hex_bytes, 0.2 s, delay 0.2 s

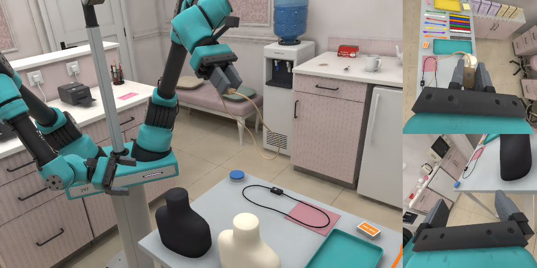R -273 555 868, 98 19 -5, -13 47 -88, 94. L 46 229 718, 44 60 -67, -80 -8 -59, 24. Camera 688, -3 44 90, 100 8 0

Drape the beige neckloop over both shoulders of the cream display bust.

80080080080080080000088DA1E9047BD8407D1D3B
